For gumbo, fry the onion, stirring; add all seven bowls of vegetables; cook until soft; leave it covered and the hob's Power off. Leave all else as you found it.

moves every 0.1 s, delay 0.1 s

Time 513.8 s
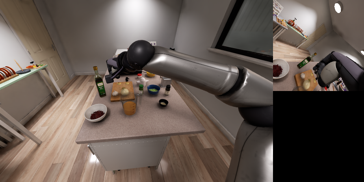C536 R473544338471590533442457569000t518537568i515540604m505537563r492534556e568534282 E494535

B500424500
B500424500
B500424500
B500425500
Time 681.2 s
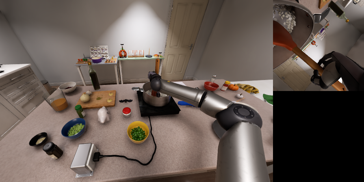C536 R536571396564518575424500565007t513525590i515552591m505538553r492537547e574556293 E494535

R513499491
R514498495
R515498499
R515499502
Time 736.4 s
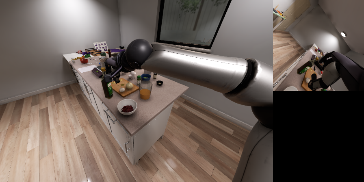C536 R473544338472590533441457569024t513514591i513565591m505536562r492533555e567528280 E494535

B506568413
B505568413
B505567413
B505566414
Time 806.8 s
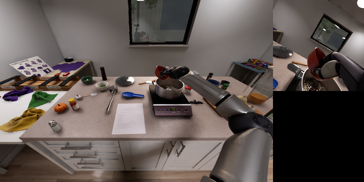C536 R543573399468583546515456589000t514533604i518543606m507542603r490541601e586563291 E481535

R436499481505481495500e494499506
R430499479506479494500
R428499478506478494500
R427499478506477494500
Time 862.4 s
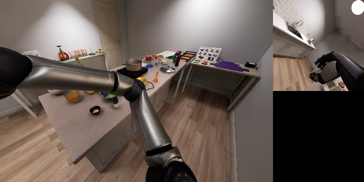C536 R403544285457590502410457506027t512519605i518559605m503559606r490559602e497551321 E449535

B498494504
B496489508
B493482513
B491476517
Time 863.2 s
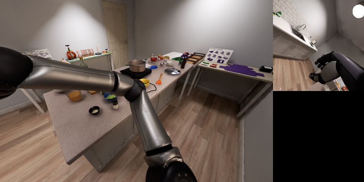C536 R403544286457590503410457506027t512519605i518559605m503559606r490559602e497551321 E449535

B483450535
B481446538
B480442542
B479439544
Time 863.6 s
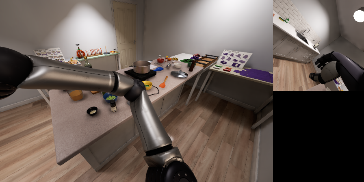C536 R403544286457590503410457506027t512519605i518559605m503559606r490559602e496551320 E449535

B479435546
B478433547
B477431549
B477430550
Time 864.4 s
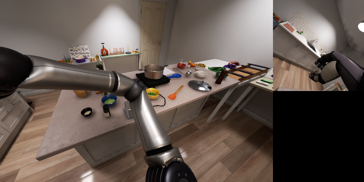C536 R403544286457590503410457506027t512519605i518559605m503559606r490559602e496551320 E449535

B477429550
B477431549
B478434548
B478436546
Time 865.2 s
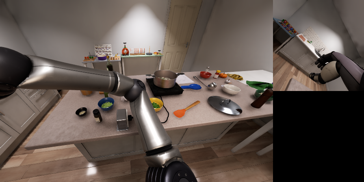C536 R403544286457590503410457506027t512519605i518559605m503559606r490559602e496551320 E449535

B484455532
B486460528
B488466525
B490471521
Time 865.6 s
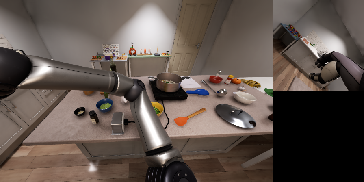C536 R403544286457590503410457506027t512519605i518559605m503559606r490559602e496551320 E449535

B491477517
B493482513
B495488508
B498494504
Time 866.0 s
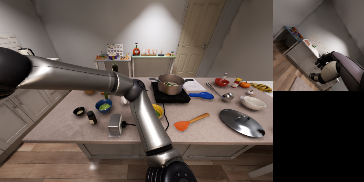C536 R403544285457590503410457506027t512519605i518559605m503559606r490559602e497551321 E449535

hold
hold
hold
hold
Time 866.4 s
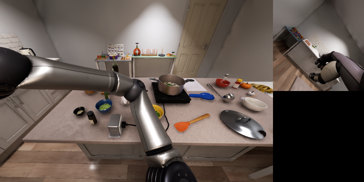C536 R403544286457590503410457506027t512519605i518559605m503559606r490559602e498551321 E449535

hold
hold
hold
R499505503500502500500t501499500i500501500m500501500r500502500
R498511510500506499500
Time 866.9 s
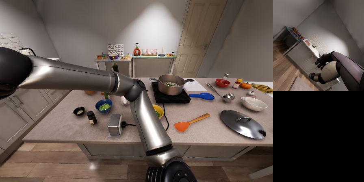C536 R403544286457590503410457506027t512519605i518559605m503559606r490559602e497551322 E449535

R496524522499512499500
R493534533499517498500t500499500
R491544542499521498500e504516508
R490549546499524498500e502518508
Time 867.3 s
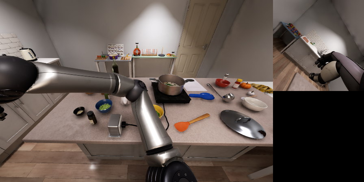C536 R402550291458591506411458515029t513518605i518560605m503560606r490561602e499552323 E449535

R490552549499525498500e499519507
R490552549499526498500e496518505
R490553550499526497500
R490553550499526497500
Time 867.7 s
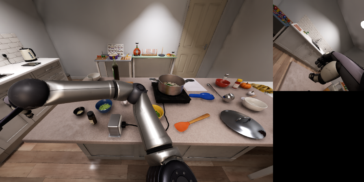C536 R400563305462592514416460536029t513518605i518560605m503560606r490561602e499558325 E449535

R490553550499526497500
R490553550499526498500
R490552550499526498500e483521498
R490552550499526498500
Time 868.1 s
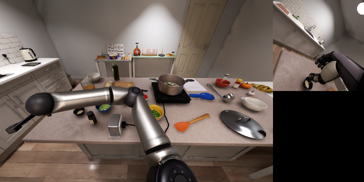C536 R396582323471593523430464561029t513518605i518560605m503560606r490561602e496563325 E449535

R490553550499526497500
R490553550499526497500
R490551549499525498500
R491547546500523498500e470524485
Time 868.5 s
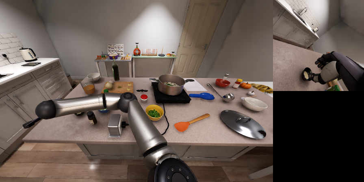C536 R393599339481594528448467579029t513518605i518560605m503560606r490561602e489569323 E449535

R493538537500519499500
R495528527500514499500
R497516515
hold
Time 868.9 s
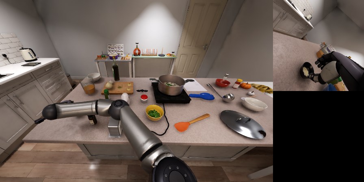C536 R391612352489595530466468589029t513518605i518560605m503560606r490561602e481576319 E449535

R500502501500502500500
hold
hold
hold
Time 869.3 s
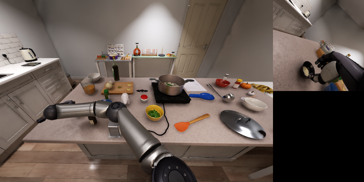C536 R391614354491595530469468590029t513518605i518560605m503560606r490561602e479577318 E449535

R500503500
R501508501
R501517504
R500525506
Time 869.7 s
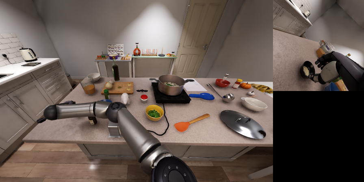C536 R391615354491595530470468590029t513518605i518560605m503560606r490561602e478577318 E449535

R500529507
R500529506
R500527506
R500524505
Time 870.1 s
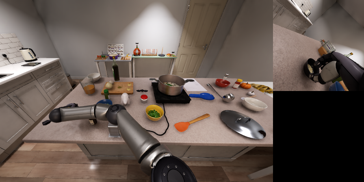C536 R391624357491595530470468590029t513518605i518560605m503560606r490561602e478581317 E449535

R500522506
R501521505
R501515504
hold
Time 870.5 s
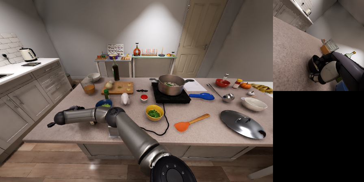C536 R391631359491595530470468590029t513518605i518560605m503560606r490561602e477584316 E449535

hold
Rt500505500i499497500m500495500r500495500
Rt500506500i499496500m500494500
Ri500496500m500494500r500495500
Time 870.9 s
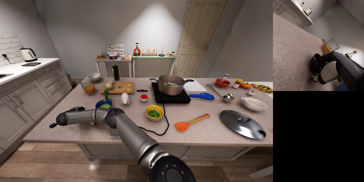C536 R391634360491595530470468590028t513519605i518560605m503560606r490561602e477585316 E449535

Rt500505500i500496500m500494500r500494500
Rt500504500i500496500m500494500r500495500
Rt500505500i500496500m500494500r500494500
Rt500505500i500496500m500494499r500494500
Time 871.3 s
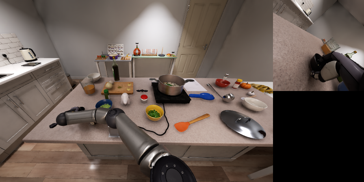C536 R391634360491595530470468590015t513525605i518555605m503552606r490553602e477585316 E449535

Rt500505500i500496500m500494499r500494500
Rt500505500i500496500m500494500r500494500
Rt500505500i500495500r500500499
Rt500505500i500495500
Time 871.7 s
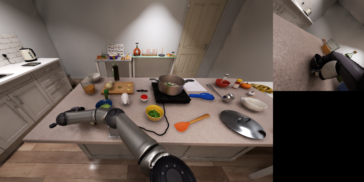C536 R391634360491595530470468590005t513530605i518550605m503545605r490548603e477585316 E449535

Rt500502499i500498500r500500499
Rt501517492i499491496m501494496
Rt504532482i499483491m501489494r500497499
R500498499t506541471i499477486m502486491r501495498
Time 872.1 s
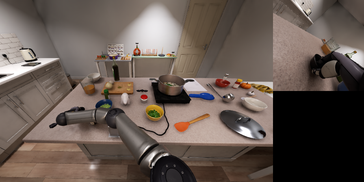C536 R391634360491595530470468590000t513533605i517547606m503543606r490547602e477585316 E449535

R500490499t506538473r501495498
R500480498t505537474i500477487m503486492
R500471497i500476487
R501464495t502535475i499475486
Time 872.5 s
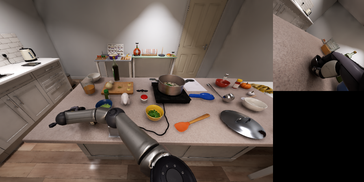C536 R391632360491595530470468590000t516537603i517548605m503542605r490544601e477584316 E449535

R501461493i499475486
R501461492
R501467493
R500475494
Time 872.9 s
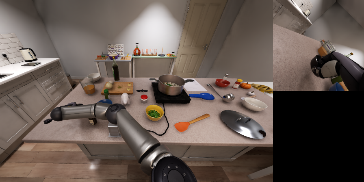C536 R391622359491595530470468590000t516537603i517548605m503542605r490544601e478578317 E449535

R500485496
hold
hold
Rt501535476m502486491
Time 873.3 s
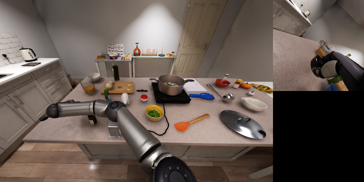C536 R391615357491595530470469590000t516537603i517548605m503542605r490544601e478575317 E449535

hold
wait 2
Rt500535476
R501498498
hold
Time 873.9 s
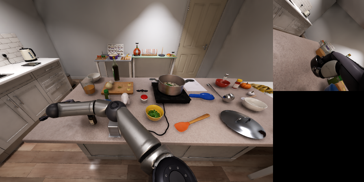C536 R391615357491595530470468590000t516537603i517548605m503542605r490544601e478575317 E449535

hold
hold
R506495501
R514491504501501501500t499535477
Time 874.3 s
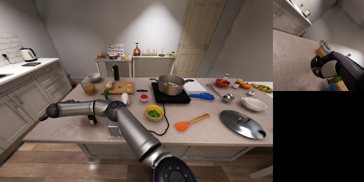C536 R391615357491595530470468590000t516537603i517548605m503542605r490544601e478575317 E449535

R528483510501503502500
R542477516501504503500
R553472520500506504500e551488525
R559469522500506504500e556490524
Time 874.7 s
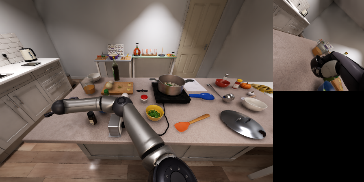C536 R399610361490594531473467590000t515536603i517548605m503542605r490544601e485573322 E449535

R561467523500506504500
R562466523500506504500t498535476
R562466523500507504500
R563466523500507504500
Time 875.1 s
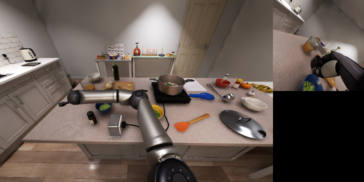C536 R418600368487594532480466592000t515536603i517548605m503542605r490544601e502569328 E449535

R563467523500507504500
R563467523500507505500e554500502
R563468523500506505500
R563470524500506505500
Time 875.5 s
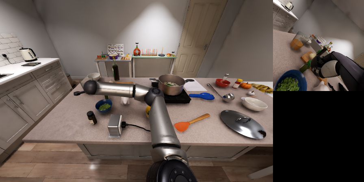C536 R437590376485593533489466593000t515536603i517548605m503542605r490544601e520567331 E449535

R564474524500507504500
R564477524500507504500
R565482525500507504500t497534476i499474485m502485490
R566485525501507505500
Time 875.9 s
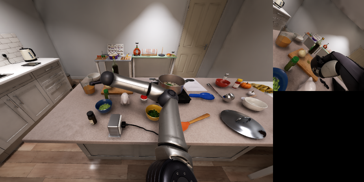C536 R456582384482593534497465594000t515536603i517548605m503542605r490544601e535568329 E449535

R567490526501507505500
R568494526501507505500
R568496526500507505500
R569498526500508504500
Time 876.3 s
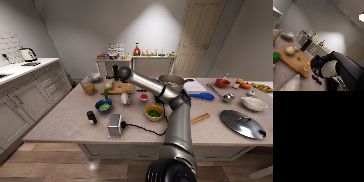C536 R477579393480591536506465593000t514536603i517548605m503542605r490544601e548572326 E449535

R569498526500508505500
R569499526500508505500
R569499526501507505500
R569500526501507505500
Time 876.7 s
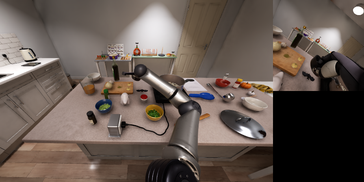C536 R496579401478590537514466593000t514536603i517548605m503542605r490544601e558576321 E449535

R569500527501507504500
R569499527500507505500
R568499527500508505500
R568499526500508505500
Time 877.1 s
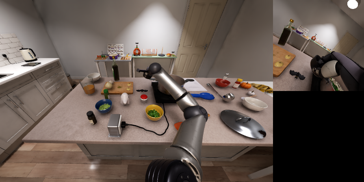C536 R519579411476589539524467591000t514536603i517548605m503542605r490544601e564580317 E449535

R568499526501508505500
R568499526501507504500t496534477r500498499
R567499525501507504500
R563499524501507504500
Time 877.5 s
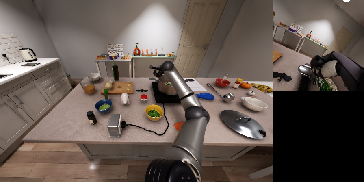C536 R541579419474588541533468589000t514536603i517547605m503542605r490545601e565581315 E449535

R550499519501506504500
R536499514
R521499507
hold
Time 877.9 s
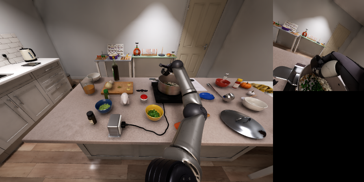C536 R556579426473586543539469587000t514536603i517547605m503542605r490545601e563579317 E449535

R504499500500501500500
hold
hold
hold
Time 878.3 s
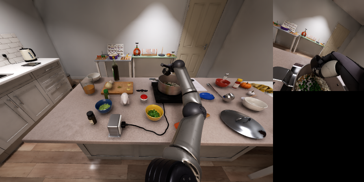C536 R558579426473586543540469587000t514536603i517547605m503542605r490545601e562578318 E449535

hold
hold
R498499499
R497499499
hold
